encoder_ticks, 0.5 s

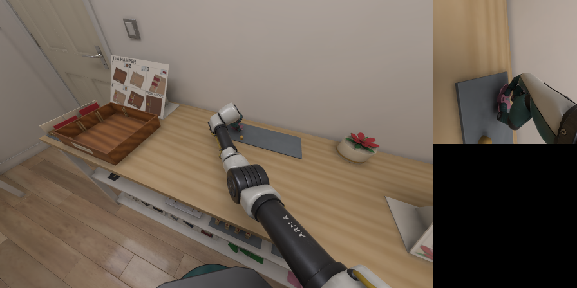R joints 69 -6 36 -37 -58 -2, 771 -265 15, 4 -58 -82, 100 7 1, 8, tips 17 30 107, 18 62 108, 7 43 71, -10 40 63, -21 39 56. Torso joints 210. Base. Camera 161 -18 506, 70 -14 -70, -17 -98 3
2833,1980,2456,1625,1392,2021,8,17,30,107,18,62,108,7,43,71,-10,40,63,-21,39,56,210,0,0,2048

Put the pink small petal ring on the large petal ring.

2824,1985,2510,1650,1361,1980,0,18,33,105,19,57,107,7,44,65,-10,41,58,-21,41,53,210,0,0,2048
